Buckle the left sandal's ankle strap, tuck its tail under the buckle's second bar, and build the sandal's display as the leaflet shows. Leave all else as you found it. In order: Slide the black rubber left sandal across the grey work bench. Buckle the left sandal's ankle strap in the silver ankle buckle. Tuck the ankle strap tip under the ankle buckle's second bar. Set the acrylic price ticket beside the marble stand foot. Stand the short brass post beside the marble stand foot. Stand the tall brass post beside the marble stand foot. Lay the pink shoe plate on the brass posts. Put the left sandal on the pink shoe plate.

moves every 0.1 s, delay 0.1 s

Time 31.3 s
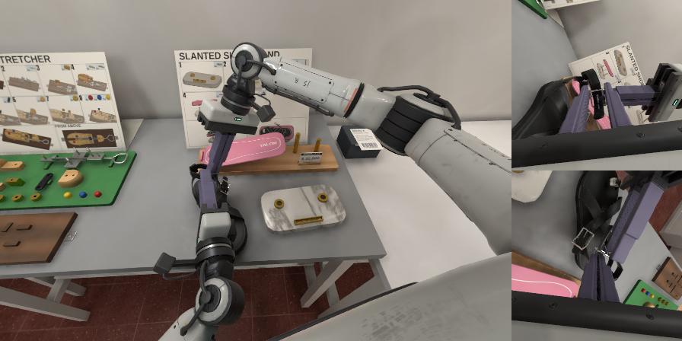C548 R472601334463588472426454452002e563552318 L469597329474503596526404510028e434613214 E482548

R500500500
hold
R500499500
hold
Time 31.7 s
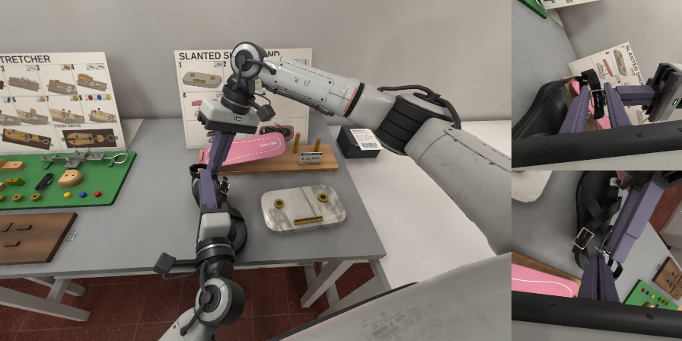C548 R472601334463589472425454452002e563552318 L469597329474503596526404510028e434613214 E482548

R500500500
R500501501499501500500
hold
R499502501500501499500
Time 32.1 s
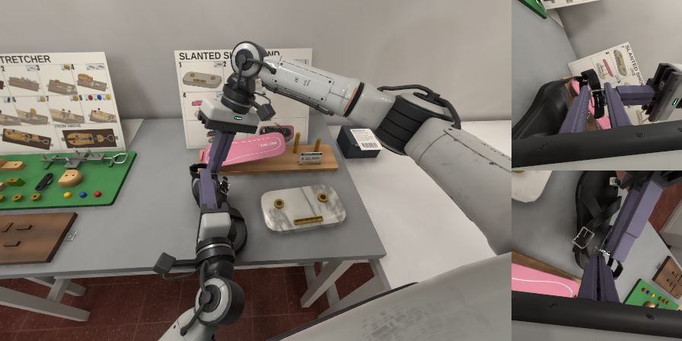C548 R472601335463588472425453453002e563552318 L469597329474503596526404510028e434613214 E482548

R499501501500501499500
R500500501499502500500
R500500501499502500500
R500501502500502500500
